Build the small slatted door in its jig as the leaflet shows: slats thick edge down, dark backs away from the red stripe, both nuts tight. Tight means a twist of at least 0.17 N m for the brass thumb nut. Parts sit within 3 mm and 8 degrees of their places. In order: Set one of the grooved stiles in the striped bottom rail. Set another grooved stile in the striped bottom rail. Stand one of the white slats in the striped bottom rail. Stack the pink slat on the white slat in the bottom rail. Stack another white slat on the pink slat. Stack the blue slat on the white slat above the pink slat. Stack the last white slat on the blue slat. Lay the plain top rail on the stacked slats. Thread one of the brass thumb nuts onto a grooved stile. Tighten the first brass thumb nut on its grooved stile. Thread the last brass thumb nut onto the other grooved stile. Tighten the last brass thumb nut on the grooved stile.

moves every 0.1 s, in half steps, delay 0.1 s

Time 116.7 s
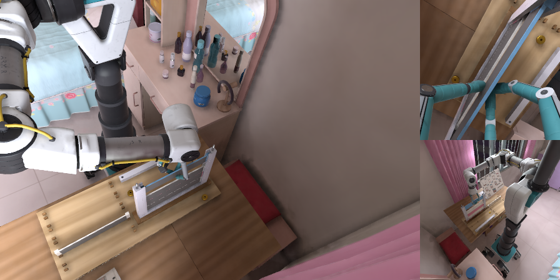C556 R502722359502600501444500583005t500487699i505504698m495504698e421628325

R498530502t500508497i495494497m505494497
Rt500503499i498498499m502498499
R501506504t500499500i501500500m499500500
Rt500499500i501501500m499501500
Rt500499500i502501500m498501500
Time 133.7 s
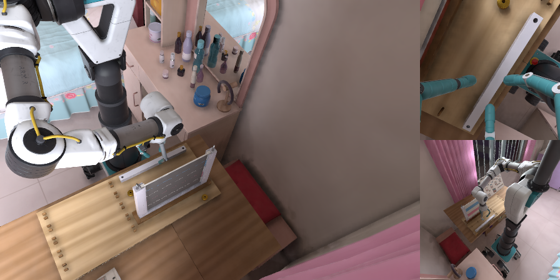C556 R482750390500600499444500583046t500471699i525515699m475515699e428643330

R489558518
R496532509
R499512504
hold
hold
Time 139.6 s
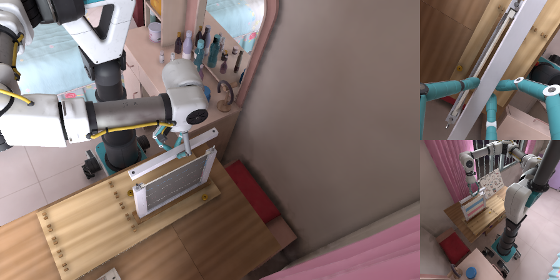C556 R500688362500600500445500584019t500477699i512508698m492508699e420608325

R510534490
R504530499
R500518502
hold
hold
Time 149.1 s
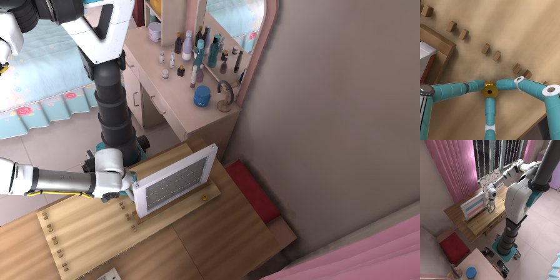C556 R461771359513599509441500581020t500484699i514508699m485509699e383651326

hold
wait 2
R500492502
R500478502
R500456502
R503430504e482458489
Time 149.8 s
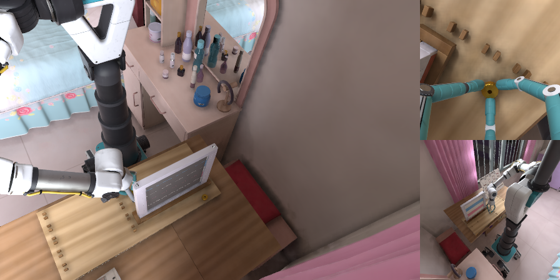C556 R461770359512599509441500581020t500484699i514509699m485509699e382650326

R502406502
R502382502
R502366500
R504358499e466430493
R504358497i495496499m507495498e470426494
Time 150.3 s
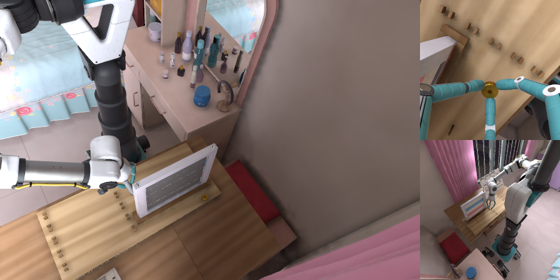C556 R461751359513599509441500581020t500484699i514509699m485509699e378640324

R505358497t500506498i494495498m508494497
R505356497t500507498i492495497m509494497
R505356497t500506498i493496497m508494497
R505358495t500507498i492496497m509494497
R508360490i492495498
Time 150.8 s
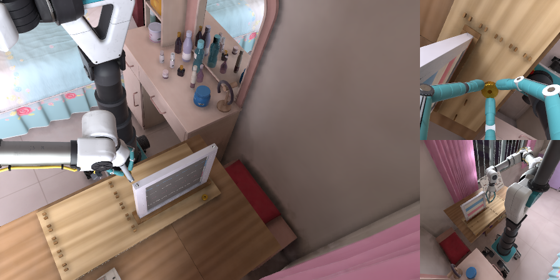C556 R462721358513599509441501581020t500484699i514508699m485509699e373626323

R512372487i493495498e482442504
R513394485t500506499i494496498m508494497
R512422487498480500500i493495498m509494497
R510448490492446500500t500505499i495497498m506495498
R509468494485416497500
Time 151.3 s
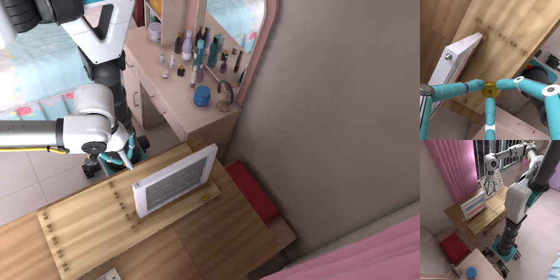C556 R464697354513599509439501579020t500484700i514508699m486509699e371615324

R507478496483396495500
R505482497483388495500m507495497e508488500
R505484497483386497500t500506498i494496498m508495497
R507486494484386499500t500507498i493495498m509494497
R509486494484384499500
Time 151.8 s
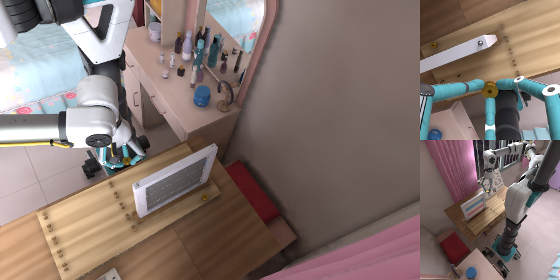C556 R465692352510599506403508522020t500484700i514508699m486509699e374612323

R509486494486384501500i492495497
R509488492486384501500
R509488492486384501500e512492500
R511490492486384503500
R510492490488384502500
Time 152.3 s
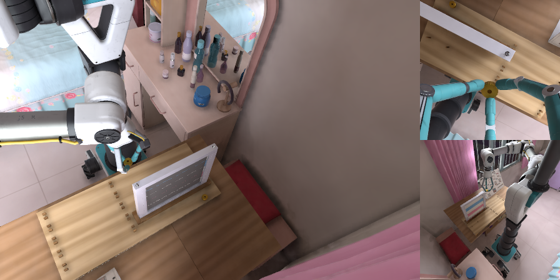C556 R467690350507600502419507442019t500484700i514508699m486509699e378612322

R510494490489384504500
R510496490489384504500
R511496492489384506500e516496499
R511496492491384508500e516496499
R512494489491384508500e514494499
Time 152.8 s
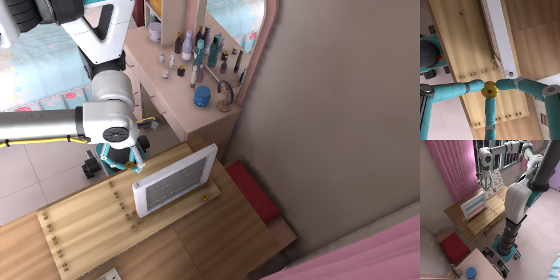C556 R468689347504600498488498401019t500484700i514508699m486509699e382611322

R510496490494384509500e514498499
R510496490494384509500e512496500
R510496490494384511500
R510496490494384511500
R512496487494394511500
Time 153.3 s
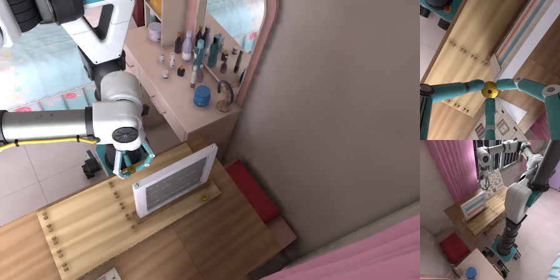C556 R470689344500600495566496425019t500484700i514508699m486509699e386609322

R515496483496412511500
R516506480497438507500
R516524480499466504500
R511540485t500505499i495497499m506495498
R506544491
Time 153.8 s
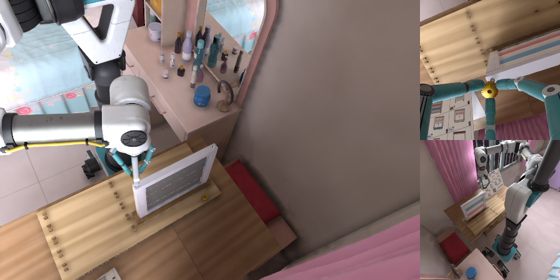C556 R473690340498600492596500473019t500484700i514508699m486509699e390610321

R504534499t500506498
R502520502i495497498
hold
hold
hold
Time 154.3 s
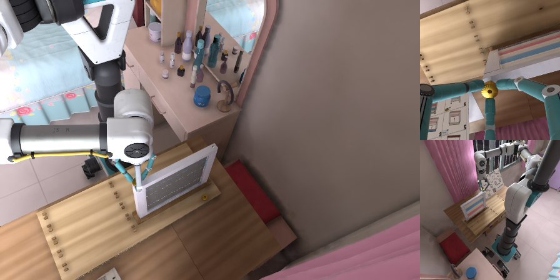C556 R474696339498600492597500475020t500484699i514508700m485509699e391614321

R501498504500498500500
R501498504498492498500
R501500504496484499500
R499500504493480497500e492492502
R499500504491476498500
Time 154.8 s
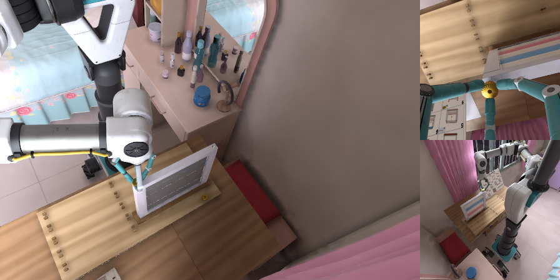C556 R474697338499600490598499480020t500484699i514509699m485509699e391614321

R499500506491476498500
R499502506491478498500
R499504504494484499500
R499506504
R501508504
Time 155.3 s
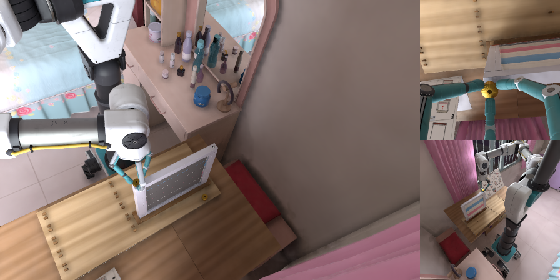C556 R474698338502599485600497495020t500484699i514509699m485509699e390612321

R501510504
R501510504
R500508502
R500506502
hold
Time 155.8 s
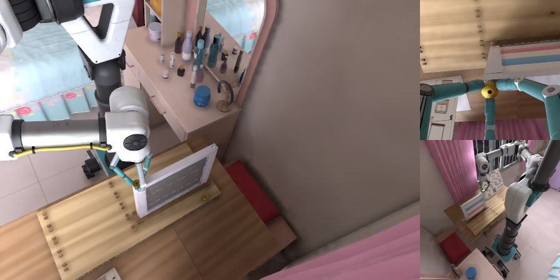C556 R474700339502599485600497496020t500484699i514508699m485509699e390613321

R501498504i494495498m508495497
hold
hold
R500498502
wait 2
R500498502502518498500t500505499i495496499m506495498
R500500502502554491500
R500500502501590485500i494497498
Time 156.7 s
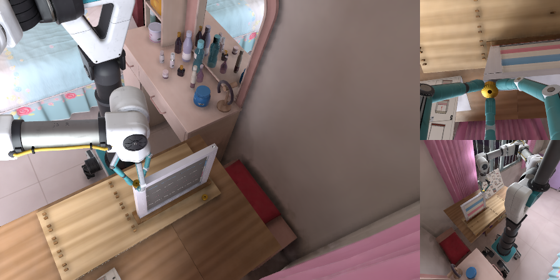C556 R474700339502599485600497494020t500484699i514508699m486509699e390613321

R501500504501612484500
R501500504502618481500t500506498m507494497
R501500504502620481500t501507498i492497497m508493497
R500500502502622481500i491496497m509492496
R500500502502622481500
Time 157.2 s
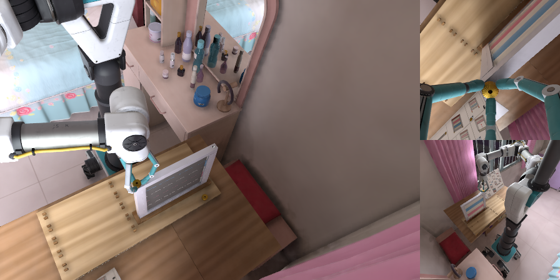C556 R474700339502599485569488429020t500485699i514508699m486510699e389616321

R502500502502624481500i492496497m507492497
R502500502502622481500t501507498i491496497m508492497
R501500504502622481500t501507498
R501500504502622481500t501507498
R501500504500624482500
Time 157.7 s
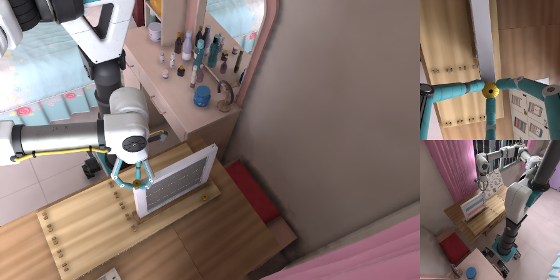C556 R474700339502599485488486402019t500485699i514508700m486510699e389619321

R500500502500624482500
R500500502500622482500
R500498502502622481500
R500500502502622481500
R500500502502622481500t501507498m506492497
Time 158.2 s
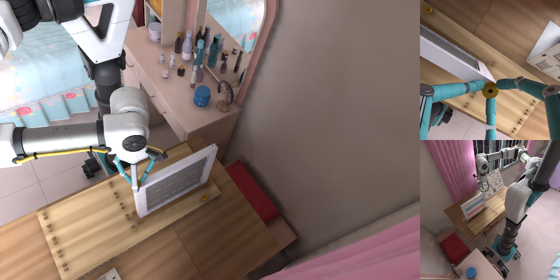C556 R474700339502599485415494447019t500484699i514508700m487509699e389623321

R500500502500622482500t500505499i493497498m503493499
R501500504500622482500t501506498i492496497m504493498
R501500504500622482500t501508498i491496497m506493498
R503498504502624481500
R503500504502624481500i492496497
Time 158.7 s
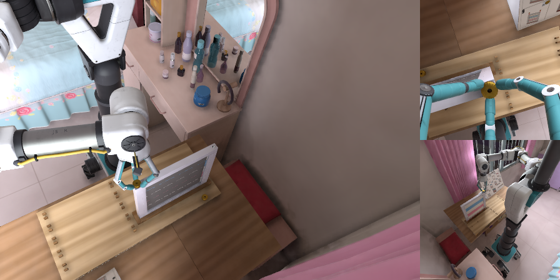C556 R474700339502599485405507532019t500484700i514508699m486508698e389627321

R502500502502622481500
R500500502500622482500t501508497i492495497
R500500502500622482500
R501498504502622481500
R501500504502622481500
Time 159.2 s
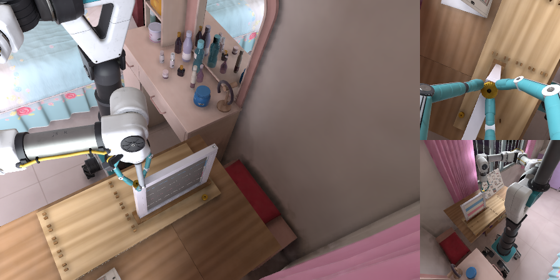C556 R474700338502599485466515593019t500483700i513508699m486508698e389631321

R500500502502622481500t501507498i495497499m505494499
R502500502502624481500m504494499
R500500502502624481500m505494498
R500500502502622481500t500508498i494496498m507493498
R501500504501610484500m506494498
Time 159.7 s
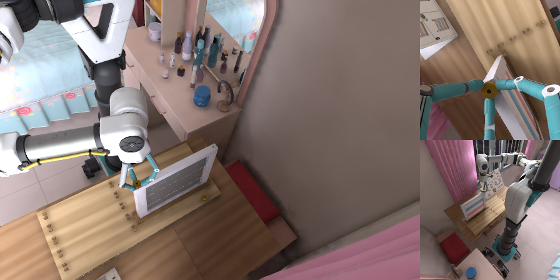C556 R474700338502599485551511585020t500483700i513508699m486508699e389636322

R500500502500576490500m507493497
Ri493495498
R500498502500514498500
Ri494495498
hold
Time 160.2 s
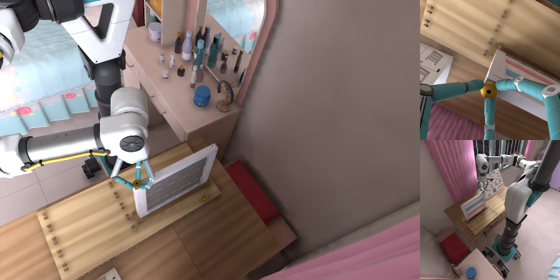C556 R474700339502599485587506549019t500484700i513508699m486508699e389639323

R500500502i495495498m506494497
R500500502500492502500t500503499i497498499m503497499
R500500502498480502500t500499500i500501500m499500500
R500500502502446508500i501501500m499500500
R500498500505404513500t500498500i502500500m499501500
R500498500508372517500t500498500i502500500m498501500
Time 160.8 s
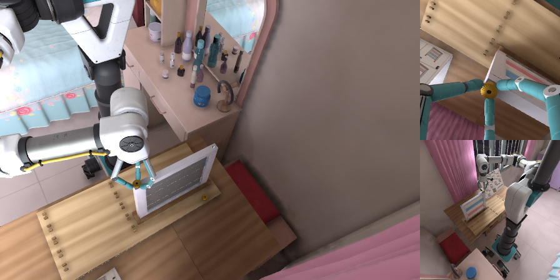C556 R474700339502599485581507559022t500482700i514510699m484508700e389638323

R502496500509358516500t500496500i503501500m497502500e491478498
R502498500509352516500
R502496500511350512500
R500498500510350510500
R500498500511350506500
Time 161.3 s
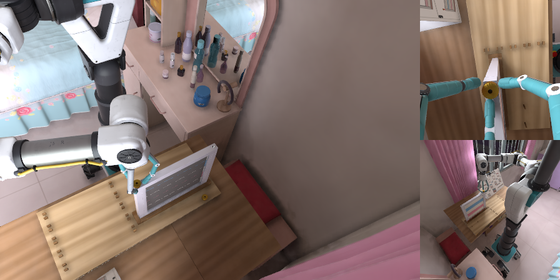C556 R474700338501600494496506600030t500478700i518511699m481510700e388635322

R500498500509350504500i501500501
R500498502505348503500
R500498502500348502500
R501498504500348500500
R501498504500350500500e496486499
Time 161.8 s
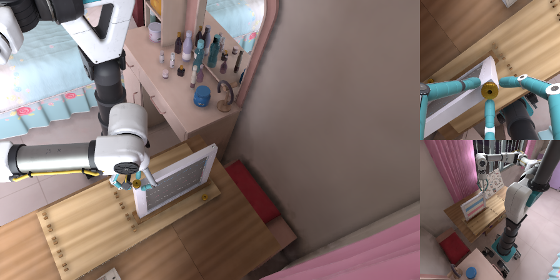C556 R474700338500600500410500543031t500478700i519511700m481511700e387633322

R500496502500350500500
R500496502500350500500
R500498502500350500500
R501498504500348500500
R501498504500348500500
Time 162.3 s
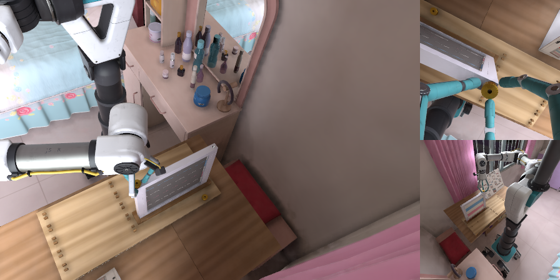C556 R474700338500600500419500441031t500478700i519511700m481511700e387631322

R501498504500348500500
R501498504500350500500
R501498504500350500500e494488499
R500498502500350500500
R500496502500350500500
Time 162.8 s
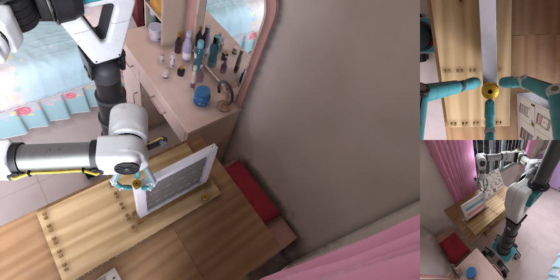C556 R474700338500600500514500401031t500478700i519511700m481511700e387630321

R501498504500350500500t500502500i498499500m501500500
R501498504500350500500t500506500i495497500m505498500
R501498504500350500500i495497500
R500498502500382500500t500506500i495497500m504497500
R500498502500430500500t500502499i498499499m501499499
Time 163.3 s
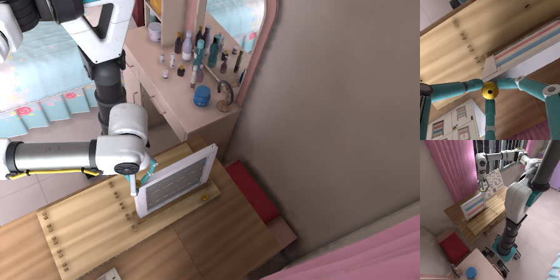C556 R474700338500600500594500465022t500483700i515509700m484509700e387628321

Rt500505498i494494497m506497498
Rt500509497i489491495m512494496
R501498504498498500500t500512496i486489494m515492495
Ri486489494
R501496504t500510497i487489495m512493496
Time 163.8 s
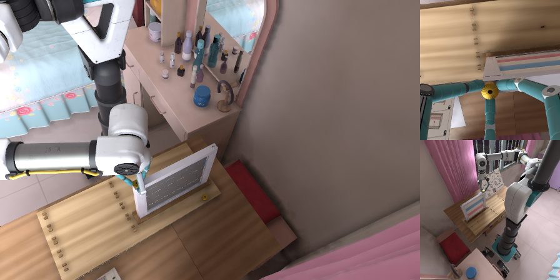C556 R474700338500600500600500495019t500485699i514509699m487508699e387628321

Rt500507498i491491496m509495497
hold
R500496502500530500500
R500498502500574500500
R500498502500610500500e496502501
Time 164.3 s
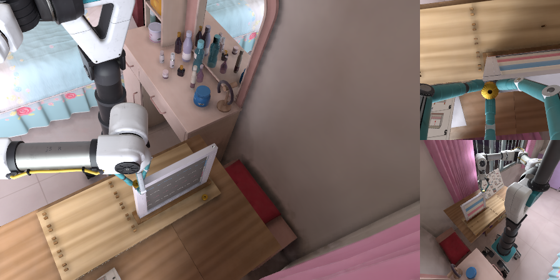C556 R474700338500600500600500492019t500484699i514508699m487509699e387628321

R501498504500628500500i489493496m507493497
R501498504500634500500
R501498504500636500500
R501498504500636500500
R501498504500636500500
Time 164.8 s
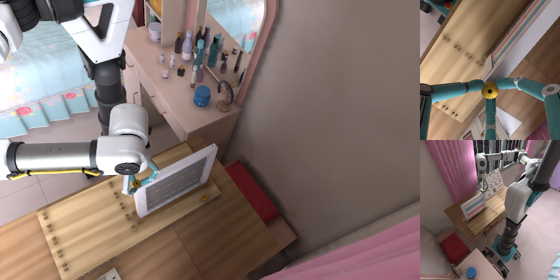C556 R474700338500600500559500419019t500484699i515507699m487509699e387629321

R501498504500638498500e494502501
R501498504498638498500i489494496m506493497
R501496504498638500500
R501498504500636500500t500509497i488494496m508492496
R500498502500636500500t500508497i489494496m507493497
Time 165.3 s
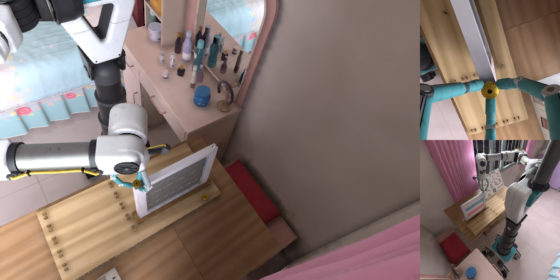C556 R474700338500600500465500406019t500484699i514508699m487509699e387630321

R500498502500636500500m507492497
R501498504500638500500t500508498
R501498504500638500500i490494497m507493497
R501498504500636500500t500509497i489493496m509492496
R501498504498636500500e496504501
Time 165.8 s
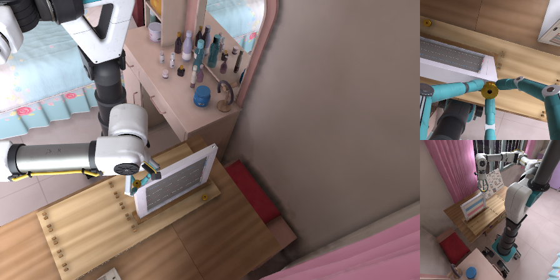C556 R474700338500600500403500476019t500484699i514508699m486508699e387632322

R501498504498636500500t500508498i491493497m507493497
R501498504500638500500
R500498502500638500500t500510497i489493496m508493496
R500498502500638500500t500509497i490494496m507493497
R500498502500636500500
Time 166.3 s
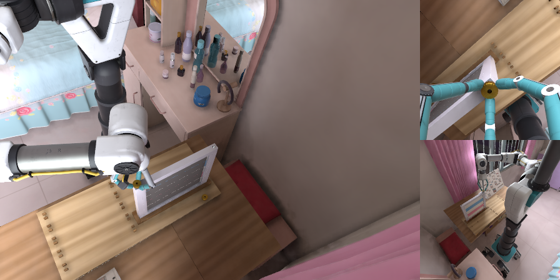C556 R474701338500600500426500568019t500484699i514507699m487508699e387634322

R500498502500636500500e494504501
R500498502500636500500
R500498502500636500500
R500498502500638500500
R500498502500638500500
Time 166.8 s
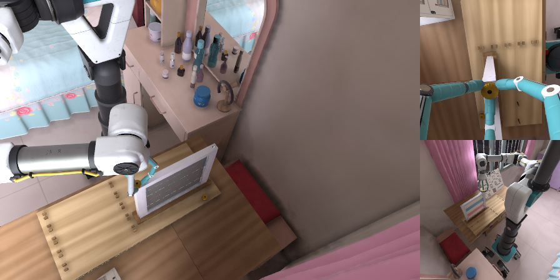C556 R474701338500600500515500599019t500484699i514508699m486508699e387635322

R499498504500638500500
R501498504500636500500i490492496m509492496
R499498504500604500500m508492497
R500498502500562500500i491493497m507493497
hold
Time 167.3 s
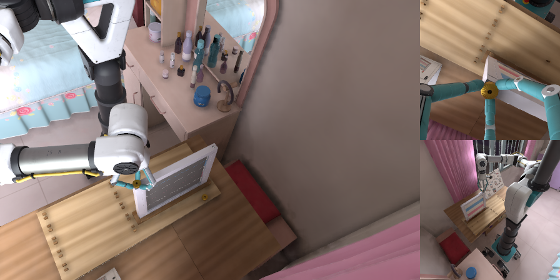C556 R474701338500600500589500546019t500484699i514508699m486508699e387638323

hold
Ri490493496
hold
R501498504500498500500t500505499i494495498m504495499
R501498504500486500500t500501500i499499500m501499500
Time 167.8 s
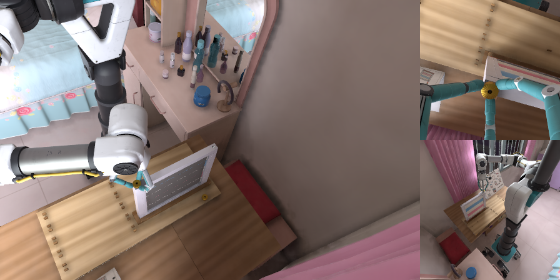C556 R474701338500600500593500536019t500484699i514508699m486508699e387638323

R500498502500464500500t500499500i501500500m499500500
R500498502500424500500t500499500i501501500m499501500
R500496502498386500500t500498500i502501500m498501500e493484497
R501496504498362500500t500498500i502501500m498502500
R501496504498352500500t500497500i503501500
